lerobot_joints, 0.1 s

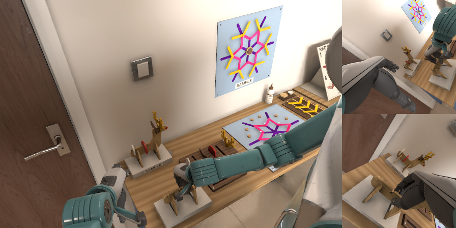R joints 35 0 -59 88 -13 -101 78, 460 -17 105, 2 -4 -100, 90 -43 3, 16, tips 15 31 125, 21 62 125, 4 63 125. L joints 81 65 -85 111 88 -34 -6, 496 197 287, 17 -19 -97, -63 74 -26, 96, tips 15 12 123, 21 -106 124, 4 -106 125. Torso joints 384. Base. Camera 131 407 833, 52 -61 -60, -80 -60 -7
{"right_j1.pos": 35.4, "right_j2.pos": -0.1, "right_j3.pos": -59.1, "right_j4.pos": 88.4, "right_j5.pos": -12.6, "right_j6.pos": -100.9, "right_j7.pos": 77.9, "right_grip.pos": 17, "right_thumb_x.pos": 15.3, "right_thumb_y.pos": 31.5, "right_thumb_z.pos": 124.9, "right_index_x.pos": 21.4, "right_index_y.pos": 62.1, "right_index_z.pos": 125.0, "right_middle_x.pos": 3.8, "right_middle_y.pos": 62.7, "right_middle_z.pos": 125.5, "left_j1.pos": 81.4, "left_j2.pos": 64.9, "left_j3.pos": -84.9, "left_j4.pos": 111.0, "left_j5.pos": 87.5, "left_j6.pos": -34.1, "left_j7.pos": -6.4, "left_grip.pos": 100, "left_thumb_x.pos": 15.2, "left_thumb_y.pos": 12.0, "left_thumb_z.pos": 123.1, "left_index_x.pos": 21.2, "left_index_y.pos": -105.7, "left_index_z.pos": 124.2, "left_middle_x.pos": 4.1, "left_middle_y.pos": -106.2, "left_middle_z.pos": 125.3, "t1.pos": 383.9, "forward.pos": 0.0, "left.pos": 0.0, "turn_left.pos": 0.0}

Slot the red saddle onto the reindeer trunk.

{"right_j1.pos": 36.4, "right_j2.pos": -0.2, "right_j3.pos": -58.4, "right_j4.pos": 90.8, "right_j5.pos": -12.0, "right_j6.pos": -103.4, "right_j7.pos": 76.1, "right_grip.pos": 16, "right_thumb_x.pos": 15.2, "right_thumb_y.pos": 31.6, "right_thumb_z.pos": 124.9, "right_index_x.pos": 21.9, "right_index_y.pos": 62.5, "right_index_z.pos": 125.5, "right_middle_x.pos": 3.8, "right_middle_y.pos": 62.7, "right_middle_z.pos": 125.3, "left_j1.pos": 81.4, "left_j2.pos": 64.9, "left_j3.pos": -84.9, "left_j4.pos": 110.9, "left_j5.pos": 87.5, "left_j6.pos": -34.1, "left_j7.pos": -6.4, "left_grip.pos": 100, "left_thumb_x.pos": 15.2, "left_thumb_y.pos": 12.0, "left_thumb_z.pos": 123.1, "left_index_x.pos": 21.2, "left_index_y.pos": -105.7, "left_index_z.pos": 124.2, "left_middle_x.pos": 4.1, "left_middle_y.pos": -106.2, "left_middle_z.pos": 125.3, "t1.pos": 383.9, "forward.pos": -0.1, "left.pos": 0.1, "turn_left.pos": 0.0}
